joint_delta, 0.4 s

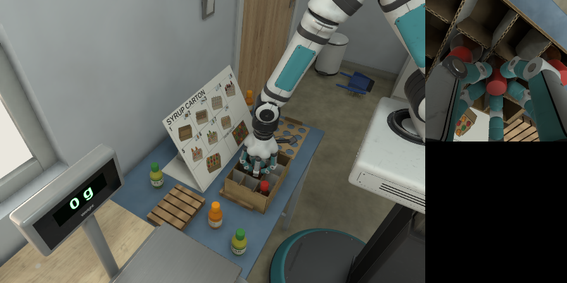R joints -21 33 128 0 18 -50, 426 144 111, 0 0 -100, 31 95 0, 28, tips 0 -22 147, 21 -7 147, 13 18 146, -13 18 146, -21 -7 146. Torso joints 794. Base. Camera 201 803 870, 38 -62 -69, -85 -53 1

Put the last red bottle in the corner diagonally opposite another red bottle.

R533416492499585477504t500498500i501500500m502501500r499502500l498499500 B500500500
